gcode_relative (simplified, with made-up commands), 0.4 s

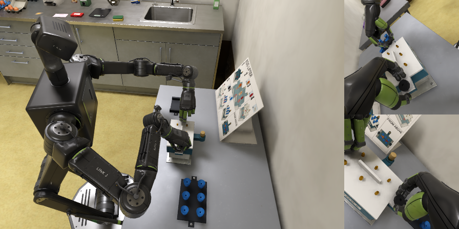R 460 -136 119, 0 0 -100, 100 -5 0, 19, tips 15 29 124, 24 63 125, 6 63 125, -10 42 57, -22 42 51. L 516 61 118, 0 0 -100, 26 97 0, 38, tips 15 -20 124, 24 -73 125, 6 -73 125, -10 -40 66, -21 -39 59. Base. Camera 333 -746 938, 11 71 -70, 99 -14 1

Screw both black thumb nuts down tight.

T1 G91 G1 X-0.8 Y0.6 Z0.1 A0.0 B0.1 C-11.6 S5.0
T1 M100 (thumb) -1.2 -13.8 4.7
T1 M100 (index) 1.2 6.7 2.5
T1 M100 (middle) 0.8 8.2 3.9
T1 M100 (ring) -0.1 1.1 -1.1
T2 G91 G1 X0.0 Y0.3 Z-0.1 A0.0 B0.0 C0.0 S38.3
